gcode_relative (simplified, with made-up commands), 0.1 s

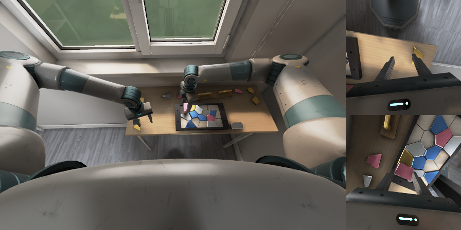R 522 -96 61, -1 0 -100, -95 -31 1, 64. L 414 161 54, 1 -1 -100, -30 95 -1, 64. Base. Camera 121 -1 699, 47 -1 -88, -2 -100 0

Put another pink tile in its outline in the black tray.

T1 G91 G1 X0.4 Y2.6 Z-2.8 A0.1 B-0.1 C0.2 S53.7
T2 G91 G1 X-1.5 Y12.8 Z-1.6 A-0.1 B0.2 C-1.9 S63.8
